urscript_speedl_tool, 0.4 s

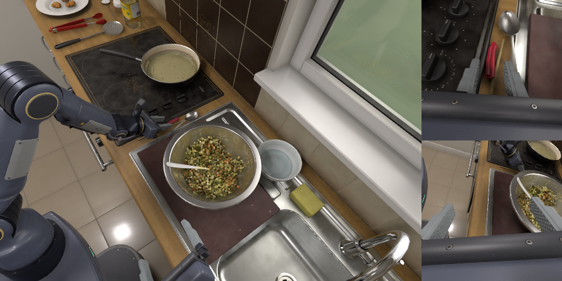R -56 560 94, -42 47 78, 71 -37 60, 110. L -124 774 576, 61 58 55, 67 0 -74, 34. Camera 798, 6 84 54, 100 -7 0

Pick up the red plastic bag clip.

speedl(in_tool([0.000, 0.000, 0.000, 0.00, 0.00, 0.00]), a=5) # right
rq_move(0) # right
speedl(in_tool([-0.015, 0.000, 0.036, 0.00, 0.00, 0.00]), a=5) # left
rq_move(175) # left
